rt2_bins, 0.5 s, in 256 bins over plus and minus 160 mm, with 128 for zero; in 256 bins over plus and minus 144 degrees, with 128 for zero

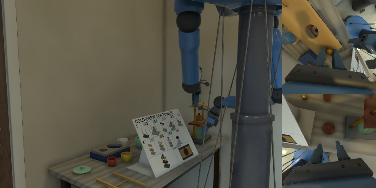R 348 -21 115, 36 26 -89, 80 -58 16, 44. L 502 -38 274, 0 0 -100, -99 14 0, 25. Base. Camera -1050 735 531, 96 -24 -11, -25 -97 0

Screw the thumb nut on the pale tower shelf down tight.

0 128 128 128 128 128 128 137 128 127 128 128 128 88 218 128 128 128
